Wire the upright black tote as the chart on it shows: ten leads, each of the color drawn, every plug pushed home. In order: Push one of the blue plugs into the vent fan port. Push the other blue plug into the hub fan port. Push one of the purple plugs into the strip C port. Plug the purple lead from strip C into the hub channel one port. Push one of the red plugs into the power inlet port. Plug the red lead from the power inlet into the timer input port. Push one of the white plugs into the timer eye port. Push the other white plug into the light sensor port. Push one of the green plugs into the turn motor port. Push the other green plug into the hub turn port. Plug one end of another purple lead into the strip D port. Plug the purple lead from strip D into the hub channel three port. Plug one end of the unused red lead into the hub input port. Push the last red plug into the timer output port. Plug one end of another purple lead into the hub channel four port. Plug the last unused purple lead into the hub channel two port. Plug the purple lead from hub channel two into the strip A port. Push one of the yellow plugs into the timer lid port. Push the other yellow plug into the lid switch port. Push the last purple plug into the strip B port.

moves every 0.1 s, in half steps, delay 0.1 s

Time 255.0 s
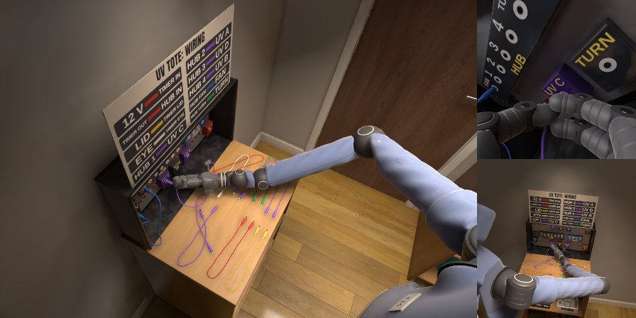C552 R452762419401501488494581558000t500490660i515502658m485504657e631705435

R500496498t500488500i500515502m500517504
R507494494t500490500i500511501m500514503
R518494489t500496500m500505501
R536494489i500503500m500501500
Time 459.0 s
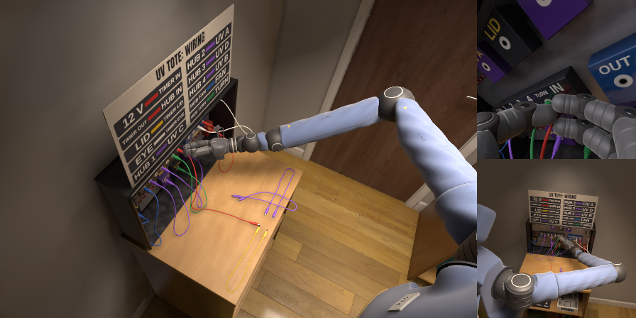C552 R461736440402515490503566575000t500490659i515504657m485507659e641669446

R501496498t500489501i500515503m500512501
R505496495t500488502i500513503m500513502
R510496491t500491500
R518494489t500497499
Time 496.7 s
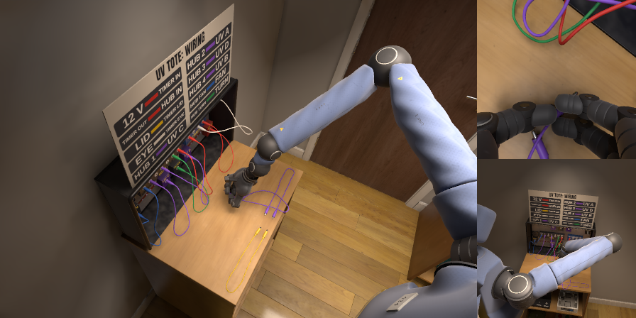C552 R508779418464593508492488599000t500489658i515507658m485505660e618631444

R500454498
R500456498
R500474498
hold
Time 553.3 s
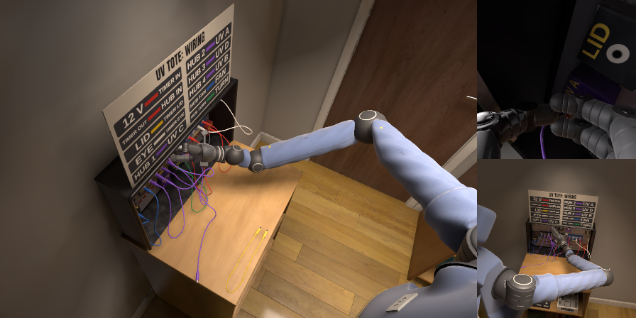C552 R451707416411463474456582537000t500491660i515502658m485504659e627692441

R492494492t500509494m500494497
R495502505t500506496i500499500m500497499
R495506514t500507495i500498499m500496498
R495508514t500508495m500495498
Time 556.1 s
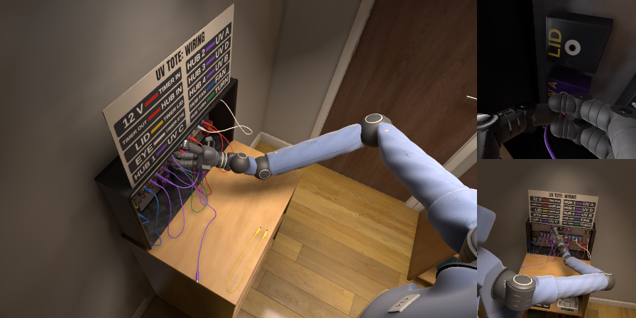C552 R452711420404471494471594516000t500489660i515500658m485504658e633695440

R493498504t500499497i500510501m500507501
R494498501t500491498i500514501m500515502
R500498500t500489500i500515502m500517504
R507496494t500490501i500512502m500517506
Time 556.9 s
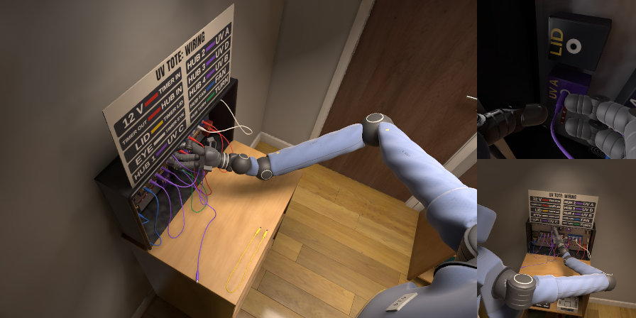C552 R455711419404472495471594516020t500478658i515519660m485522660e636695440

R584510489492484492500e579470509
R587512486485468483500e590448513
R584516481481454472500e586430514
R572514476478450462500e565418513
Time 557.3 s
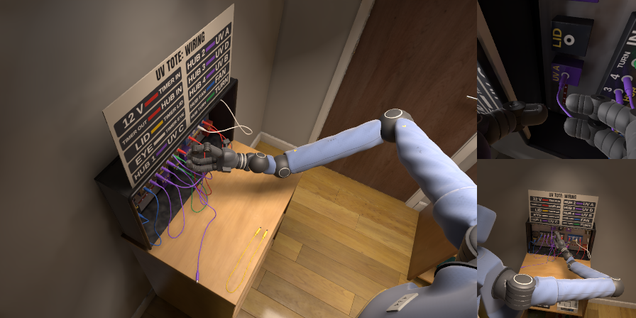C552 R471715417404478486477597507019t500478659i515520660m485520660e653688442

R562518466481448455500
R550516461485450448500
R541518459487454441500
R535516458493460438500
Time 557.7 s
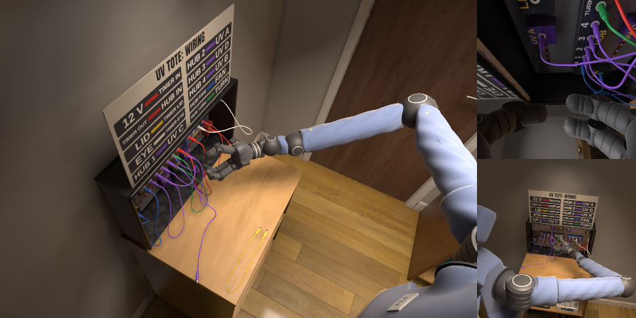C552 R485719410411501454507599489019t500478659i515520660m485520660e663671445

R531514457501466436500
R529512458506472435500
R527510458512478431500e423384505
R526512456518484432500e407376498
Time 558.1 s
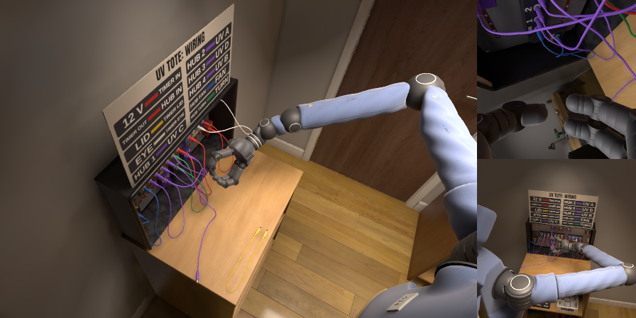C552 R493724401432535435551586493019t500478659i515520660m485520660e657652447

R528512454524490430500e390370488
R529512452532498428500
R529514450538504431500
R530514447544510437500
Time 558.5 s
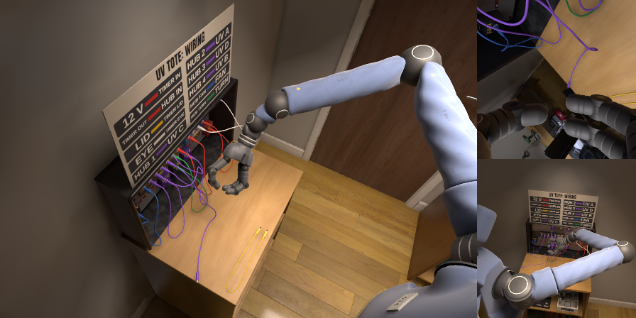C552 R499729391462570439586551506019t500478659i515520660m485520660e637627445

R532518447550516442500
R532518447551520450500
R531516449551522458500
R531518449551522465500
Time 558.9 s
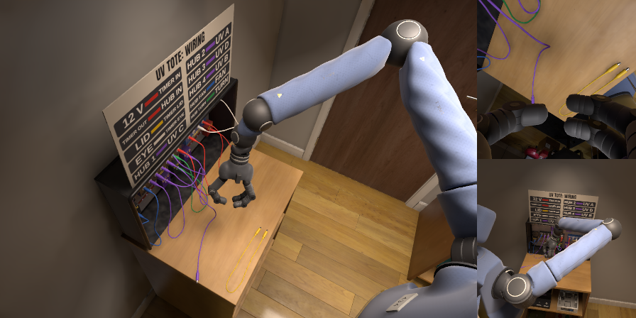C552 R506733383488593464599515506019t500478659i515520660m485520660e611607436

R531520449548522469500
R529520450548522476500
R529520450547520480500
R534524444548520484500
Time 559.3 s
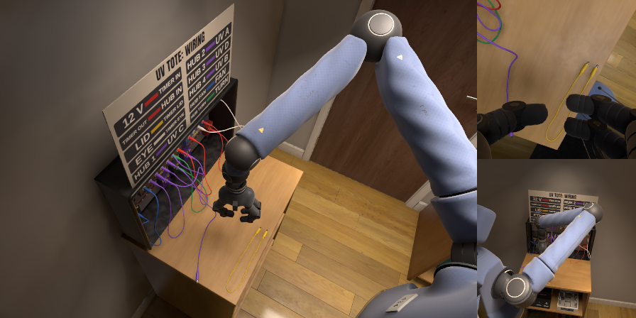C552 R514739372509600501599491488019t500478659i515520660m485520660e584597421

R534522446543520489500
R528518454533514492500e399498418
R519512468521508495500e429490431
R509506485510504498500e464492462
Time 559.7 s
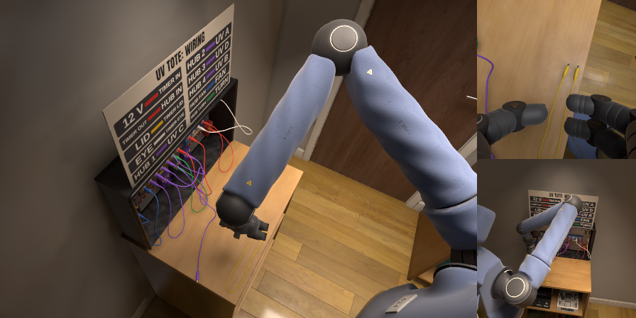C552 R521744363520594527595488472019t500478659i515520660m485520660e559595403

hold
R500498498
hold
hold
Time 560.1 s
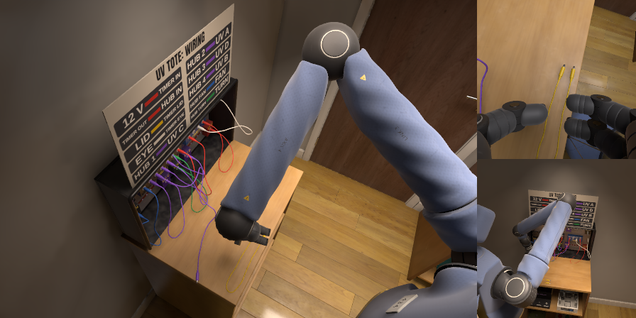C552 R523745361521593531595489470019t500478659i515520660m485520660e554593398

hold
R499496494
hold
R501498496
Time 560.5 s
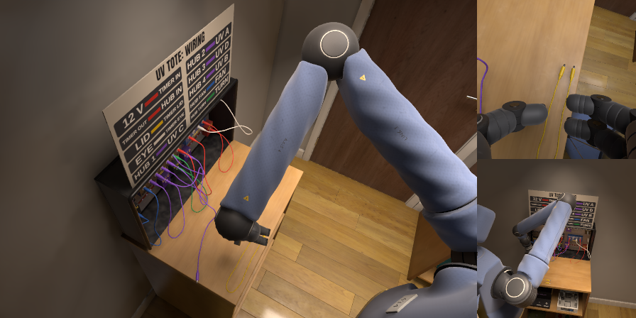C552 R522745361521593531595488470019t500478659i515520660m485520660e554593398

hold
R499498496
R500500498
R505514505
R515536517
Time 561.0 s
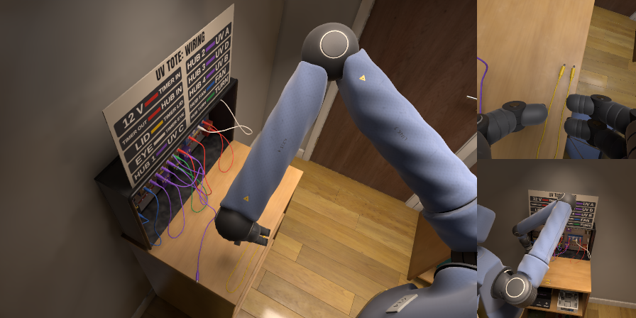C552 R522745361521593531595488470019t500478659i515520660m485520660e554593398

R525566533
R534592547500498500500e503570538
R540606554e506578542
R542606551e511582545
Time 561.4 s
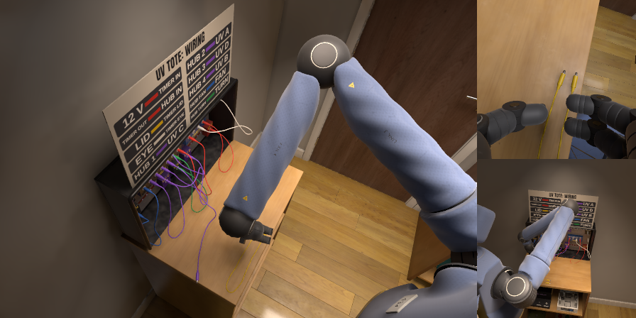C552 R528761370522593531595488470019t500478659i515520660m485520660e554604404

R534582539e511568536
R520552524e507542521
R511524512e508524515
Re506512509
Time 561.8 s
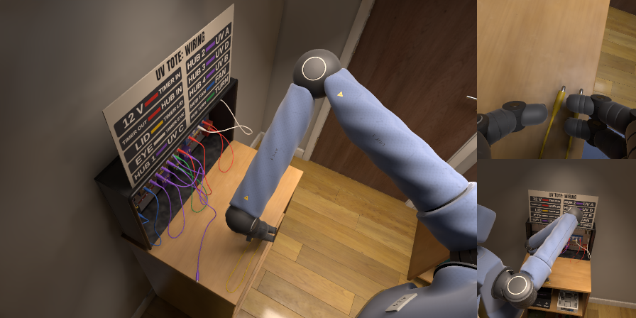C552 R534778378521593531595488470019t500478659i515520660m485520660e555617410

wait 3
R500498498
hold
R500498500
hold
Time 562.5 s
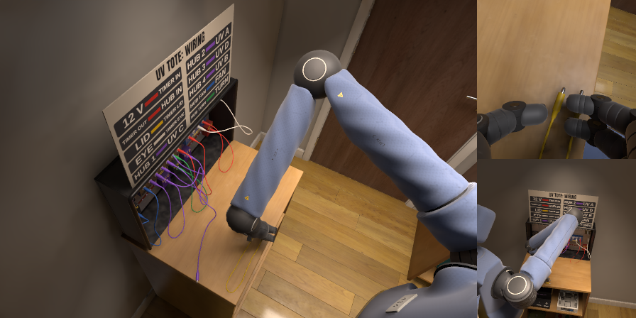C552 R535778378521593531595488470019t500478659i515520660m485520660e556618411

hold
hold
R501500496t500501500i500499500
R501504496t500504499i500497499m500497499
R501508496500498500500t500501500i500499500m500499500
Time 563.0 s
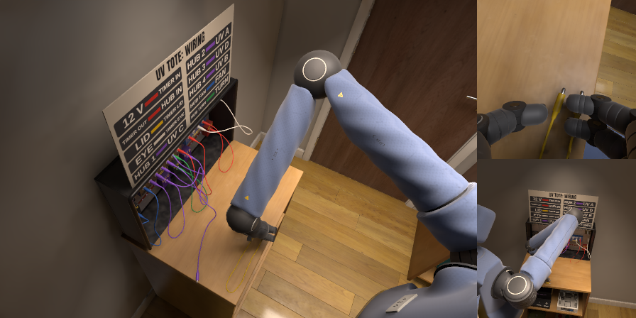C552 R535778378521593531595488470019t500479659i515520660m485520660e556618411

R501508496t500504498i500496499m500496499
R499508496t500499500i500499500m500499500
R500508498t500503499i500497499m500497499
R500508498t500499501i500501501m500500501e507526513
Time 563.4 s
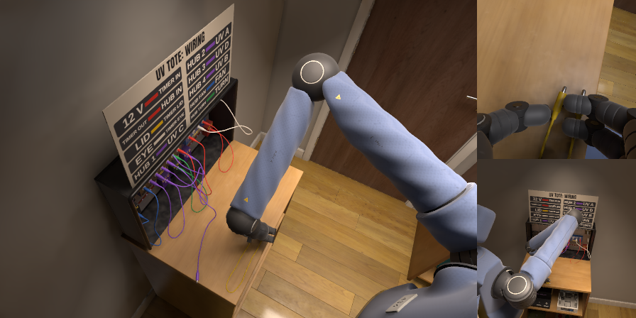C552 R535781378521593531595488471013t500481658i515517659m485517659e556620411

R500508498e513536519
R501508498m500501501e513536519
R500508498e507528513
R500496498m500501501e497496495
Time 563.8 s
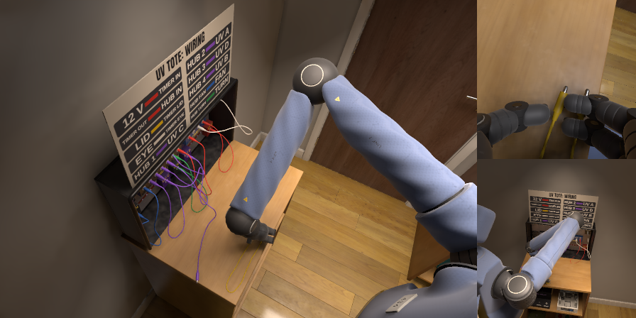C552 R535782378521593531595488471014t500481658i515518660m485517659e557625414

Re496490493
hold
R501498498
hold
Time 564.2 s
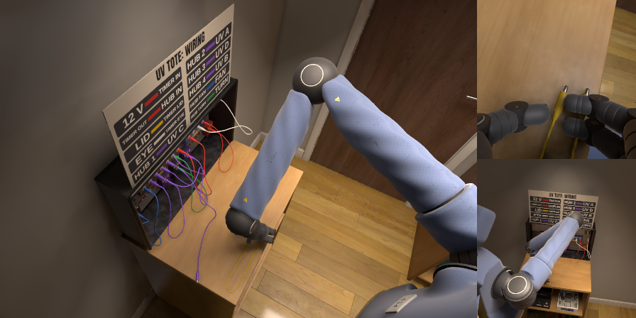C552 R535782378521593531595488471014t500481658i515518660m485518660e557625414

hold
Rt500505500i500495500m500495500
hold
Ri500495500
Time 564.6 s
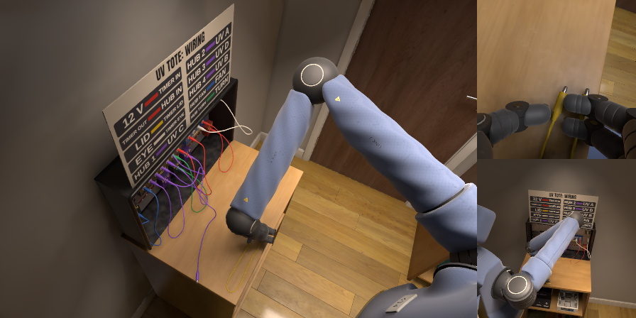C552 R535782378521593531595488471010t500483658i515516660m485516660e557625414

Rt500504500i500495499m500495500
Ri500498500m500496500
Rt500498500i500501500m500496500
Rm500496500
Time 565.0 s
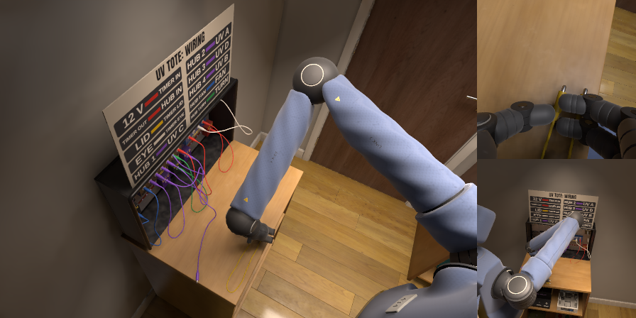C552 R535782378521593531595488471001t500487659i515511660m485510660e557625414

Rm500496500
Rt500499500i500501500m500496500
Rm500496501
Rm500496501
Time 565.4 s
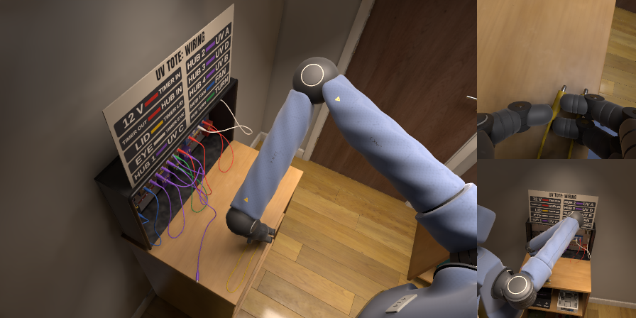C552 R535782378521593531595488471003t500484658i515513660m485506659e557625414

R500500498t500504499i500497499m500499500
Rt500508496i500494497m500497497
R500500498t500512494i500492496m500494496
Rt500509495
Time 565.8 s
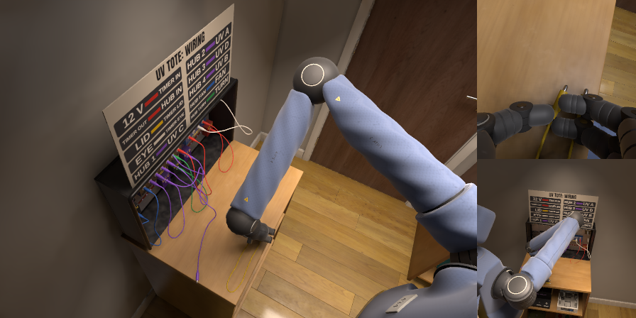C552 R535782378521593531595488471000t500487658i515510658m485505659e557625414

Rt500506497i500497500m500495498
Rt500503499i500501502m500497500
Rt500501499i500503502m500498500
Ri500502502m500497500
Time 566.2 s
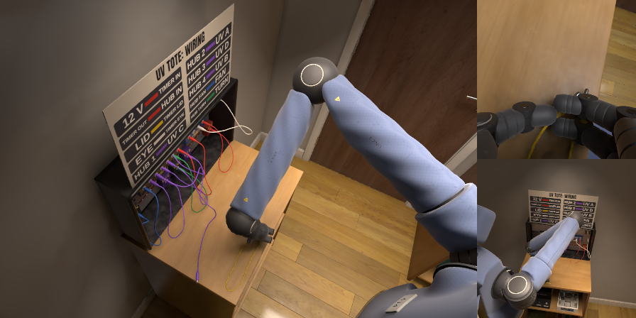C552 R535782378521593531595488471000t500489657i515506657m485505659e557625414

R500496498t500502499
R500488498
R500478498
R501468496
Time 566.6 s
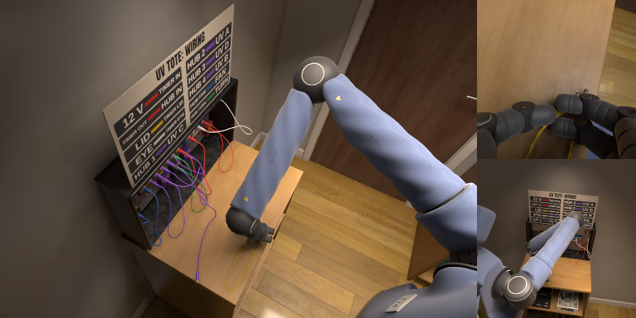C552 R535781378521593531595488471000t500488658i515508659m485505660e557624414

R501462496
R499454496
R498458499
R500476498
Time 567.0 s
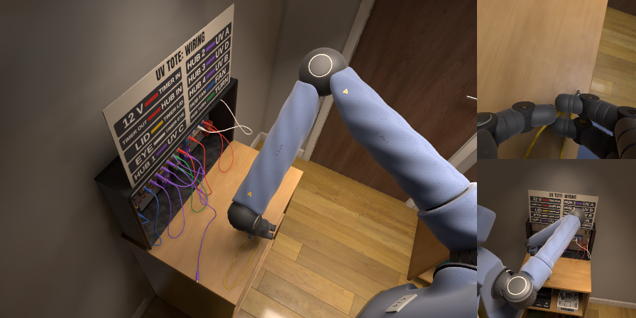C552 R535772378520593531595489471000t500488658i515508659m485505660e560618414

hold
hold
hold
R501476496502504501500
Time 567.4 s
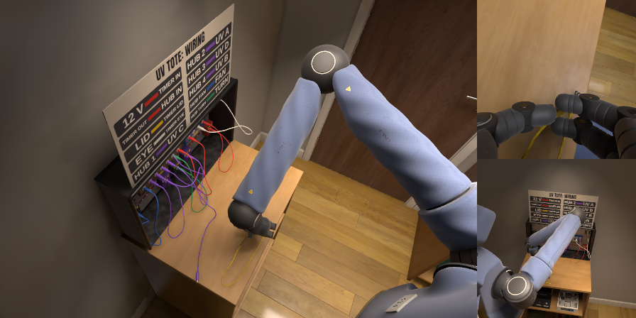C552 R535771378521593531595488471000t500488658i515508659m485505660e561616414

R501452496503510505500e519460503
R498432500504524516500e540448511
R496426507506540525500e559446522
R487434524508550533500
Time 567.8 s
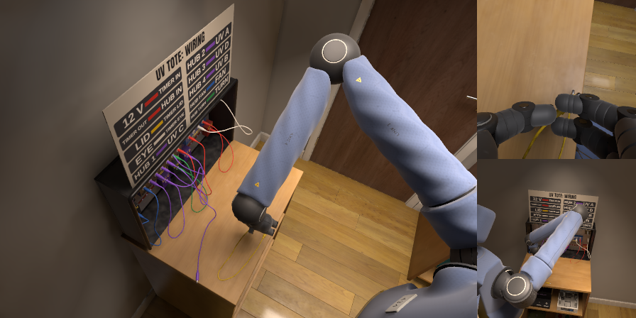C552 R534760378517594531591497459000t500488658i515508659m485505660e565608415

R477446539509558537500
R469462549508560539500
R467472551506560540500
R469478549506562540500e560502534
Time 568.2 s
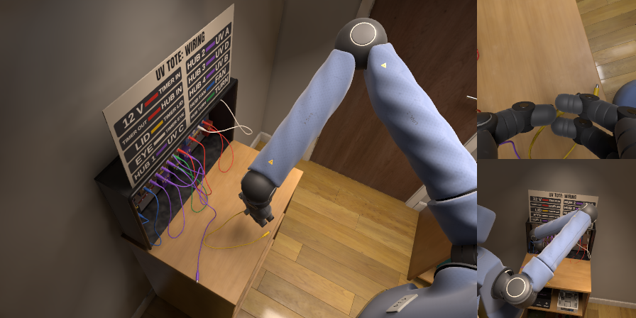C552 R529750388504595532563522425000t500488658i515508659m485505660e579601421

R470480547504562540500e552504526
R470480545501562539500e550508527
R472480544502564541500e548512527
R474482544500564541500e546518526
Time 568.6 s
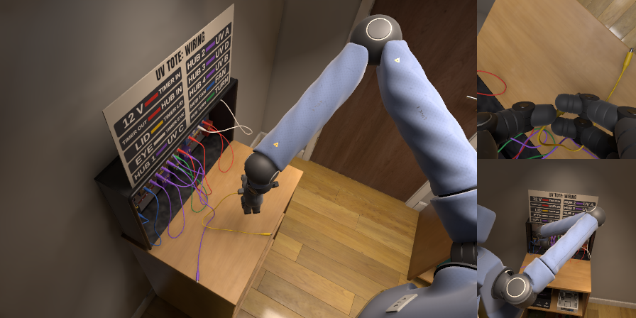C552 R522746398493594534513535407000t500488658i515508659m485505660e590602427

R473484542500562541500e541520525
R471482542498562542500e538520521
R471484540498562542500e532518519
R473484542496562542500e529520517
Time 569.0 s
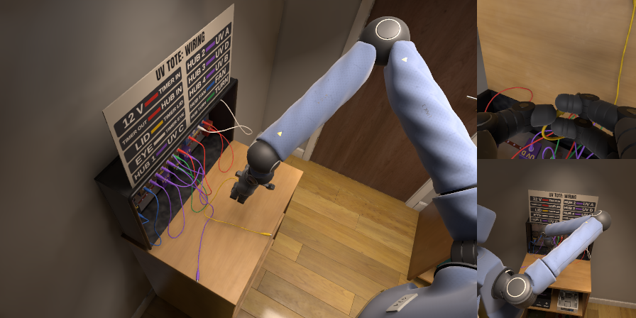C552 R515743409482590539459529413000t500488658i515508659m485505660e598604431

R473482542496562542500
R471482542494562543500
R471482542495562545500
R471482542495560545500e515518511
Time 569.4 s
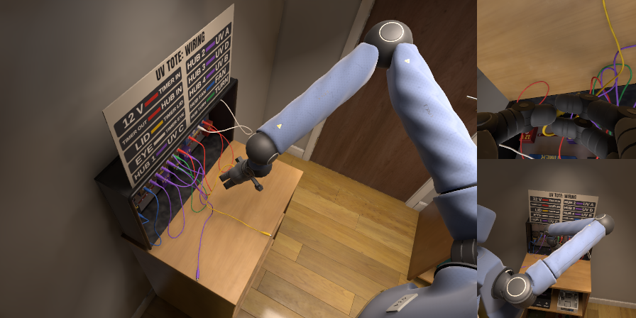C552 R509740419475586545419507442000t500488658i515508659m485505660e603608434

R471482542495560545500
R469482543495560545500
R470482545493560545500
R468482547493558547500e502522508
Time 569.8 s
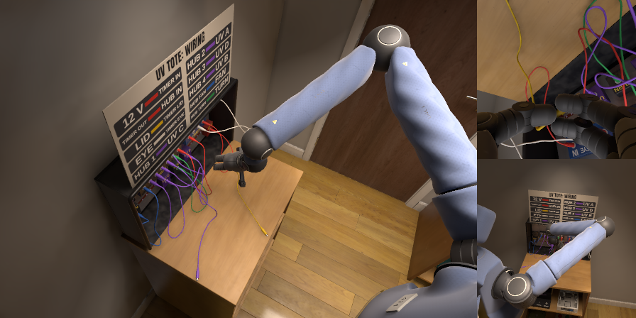C552 R503737429471579553404475484000t500488658i515508659m485505660e604612436

R465482550493556547500e495524505
R462488553495556547500e489530505
R461496557495554547500e483538504
R456508563495552547500e481546505
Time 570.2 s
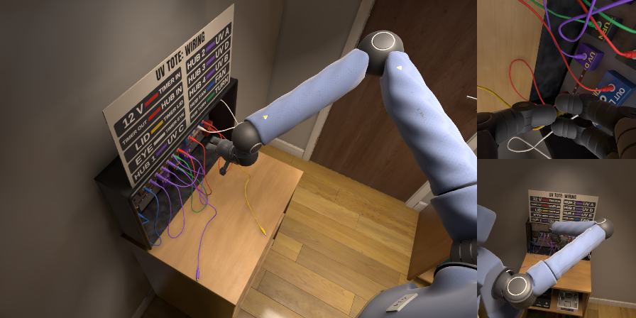C552 R495734441469572562421445525000t500488658i515508659m485505660e602616436

R450516566496546542500e476552504
R450526566499530527500e480550503
R452526565501512514500e494562510
R462522553501502506500e510564514
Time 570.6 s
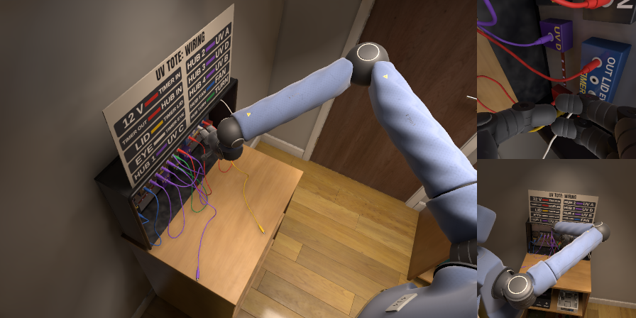C552 R485739456471567568447429547000t500488658i515508659m485505660e597626437

R476516537e511550512
R488506517
hold
hold
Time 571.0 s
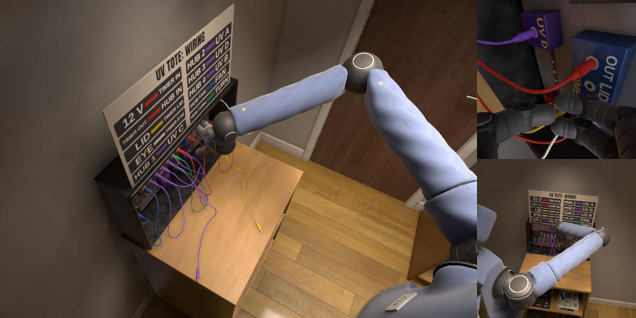C552 R480742464470567568448429547000t500488658i515508659m485505660e597634438

hold
hold
hold
R497498497
